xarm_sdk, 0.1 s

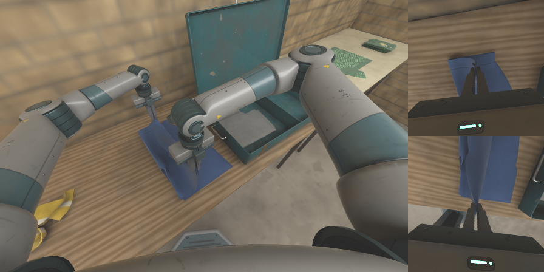R 389 4 194, 0 -1 -100, 50 -87 0, 8. L 753 215 96, 0 0 -100, 50 -87 0, 6. Base. Head -5 52. Camera 132 -6 712, 61 -6 -79, -9 -100 0
right.set_servo_cartesian([388.7, 4.4, 194.0, 179.8, 0.3, 29.8])
right.set_gripper_position(53)
left.set_servo_cartesian([753.4, 214.8, 96.0, 179.9, 0.0, 29.8])
left.set_gripper_position(42)
base.move(0.0, 0.0, 0.0)
head.move(-5.1, 52.0)

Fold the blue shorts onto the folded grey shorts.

right.set_servo_cartesian([401.0, -16.2, 179.2, 179.6, 0.2, 29.8])
right.set_gripper_position(28)
left.set_servo_cartesian([756.3, 210.2, 88.7, 179.9, -0.1, 29.7])
left.set_gripper_position(48)
base.move(0.1, -0.2, 0.0)
